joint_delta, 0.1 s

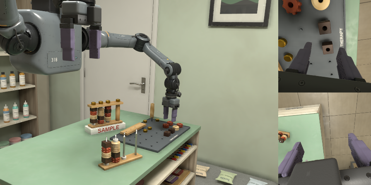R joints -30 147 25 79 -81 49 111, 511 -428 515, 0 0 -100, 0 -100 0, 94. L joints 92 63 -122 88 -60 2 1, 456 466 105, 0 0 -100, 91 -41 0, 52. Torso joints 659. Base. Camera 926 -977 563, -41 89 -20, 90 43 4

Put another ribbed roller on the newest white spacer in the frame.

R500500500500500500500500 L480500495411519537426500 B500500500
